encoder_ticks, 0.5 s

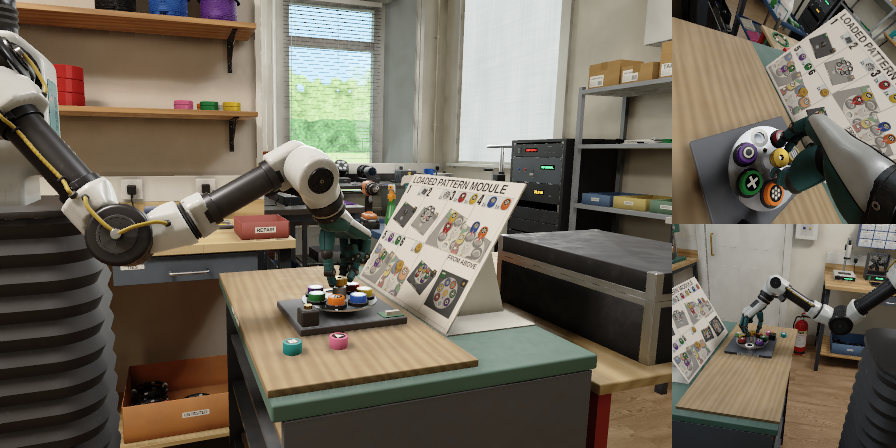R joints 32 16 87 36 -88 -32, 568 -274 89, 0 -1 -100, 81 59 -1, 31, tips 14 24 124, 24 70 126, 6 70 125, -10 41 63, -22 40 58. Torso joints 429. Base. Camera 260 -1112 317, 33 93 -14, 94 -34 1
2409,2229,3037,2459,1048,1678,31,14,24,124,24,70,126,6,70,125,-10,41,63,-22,40,58,429,0,0,2048

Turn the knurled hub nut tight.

2602,2236,2726,2615,854,1152,19,15,30,124,24,61,126,6,64,125,-10,40,66,-21,39,59,429,0,0,2048
